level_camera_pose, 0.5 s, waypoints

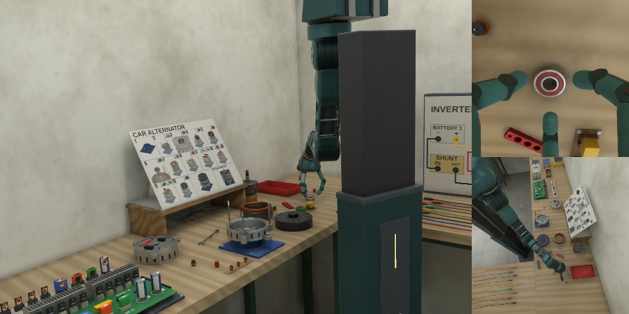R 283 514 1919, 0 100 -1, 38 -1 -92, 55, tips 0 -36 152, 31 18 152, -31 18 153. Base. Camera 552, -1 18 98, 100 6 0
R571628730500600499538499408055t500500500i500500500m500500500 B500500500

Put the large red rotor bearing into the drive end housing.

R571634730500600500538500408056m500501500
